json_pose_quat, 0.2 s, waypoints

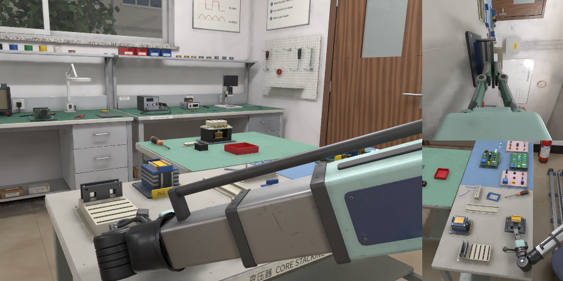R 576 145 56, 26 -96 -5, 0 -5 100, 6. Base. Camera 25 510 343, 83 -52 -19, -53 -85 2
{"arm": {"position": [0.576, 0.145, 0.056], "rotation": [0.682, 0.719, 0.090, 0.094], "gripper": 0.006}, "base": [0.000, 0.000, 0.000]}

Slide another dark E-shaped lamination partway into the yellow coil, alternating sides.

{"arm": {"position": [0.577, 0.146, 0.055], "rotation": [0.679, 0.722, 0.092, 0.094], "gripper": 0.000}}
